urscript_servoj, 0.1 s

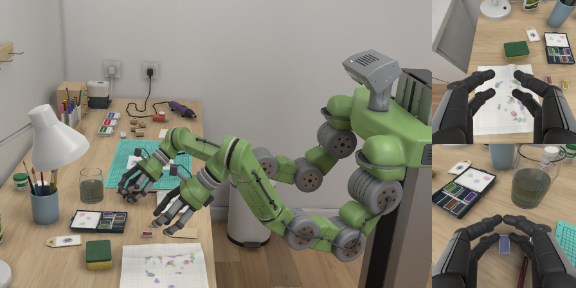R joints -6 36 58 21 42 -80 89, 806 -46 27, 68 38 -63, 49 -87 0, 0, tips 18 -10 144, 18 6 143, -18 15 146, -18 -15 146. L joints 19 31 70 47 143 134 -150, 670 339 150, 67 0 -74, 0 -100 0, 30, tips 18 23 146, 18 -23 146, -18 -23 146, -18 23 146. Torso joints 346. Camera 630 1473 811, -7 -93 -37, -100 5 5
servoj([-0.1005, 0.6246, 1.0094, 0.3707, 0.7352, -1.3896, 1.5619]) # right
rq_move(255) # right
set_thumb([0.018, -0.010, 0.144]) # right
set_index([0.018, 0.006, 0.143]) # right
set_middle([-0.018, 0.015, 0.146]) # right
set_ring([-0.018, -0.015, 0.146]) # right
servoj([0.3255, 0.5371, 1.2136, 0.8143, 2.4974, 2.3452, -2.6246]) # left
rq_move(195) # left
set_thumb([0.018, 0.023, 0.146]) # left
set_index([0.018, -0.023, 0.146]) # left
set_middle([-0.018, -0.023, 0.146]) # left
set_ring([-0.018, 0.023, 0.146]) # left
set_torso([0.346])

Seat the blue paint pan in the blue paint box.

servoj([-0.1028, 0.6341, 1.0082, 0.3663, 0.7342, -1.3930, 1.5665]) # right
set_middle([-0.018, 0.005, 0.142]) # right
set_ring([-0.018, -0.005, 0.142]) # right
rq_move(194) # left
set_thumb([0.018, 0.023, 0.147]) # left
